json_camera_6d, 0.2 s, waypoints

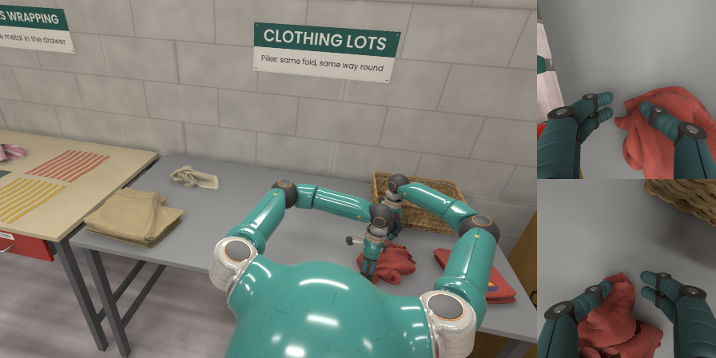R 443 218 1209, -4 86 52, 98 -8 20, 36, tips 0 -27 145, 12 26 146, -12 27 147. L 323 308 1051, -4 85 52, 29 -49 82, 34, tips 0 26 145, 12 -25 147, -12 -25 147. Base. Camera 828, 4 -85 -52
{"right": {"position": [0.443, 0.218, 1.209], "rotation": [-0.207, -0.511, 0.834, 0.978, -0.076, 0.196], "gripper": 0.036, "thumb": [0.000, -0.027, 0.145], "index": [0.012, 0.026, 0.146], "middle": [-0.012, 0.027, 0.147]}, "left": {"position": [0.323, 0.308, 1.051], "rotation": [-0.957, -0.186, 0.224, 0.288, -0.487, 0.825], "gripper": 0.034, "thumb": [0.000, 0.026, 0.145], "index": [0.012, -0.025, 0.147], "middle": [-0.012, -0.025, 0.147]}, "base": [0.000, 0.000, 0.000]}

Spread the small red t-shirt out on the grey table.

{"right": {"position": [0.442, 0.221, 1.210], "rotation": [-0.207, -0.511, 0.835, 0.978, -0.076, 0.196], "gripper": 0.037, "thumb": [0.000, -0.028, 0.146], "index": [0.012, 0.026, 0.147], "middle": [-0.012, 0.027, 0.147]}, "left": {"position": [0.316, 0.310, 1.052], "rotation": [-0.957, -0.186, 0.223, 0.287, -0.487, 0.825], "gripper": 0.035, "thumb": [0.000, 0.027, 0.146], "index": [0.012, -0.025, 0.147], "middle": [-0.012, -0.026, 0.147]}, "base": [0.000, 0.000, 0.000]}
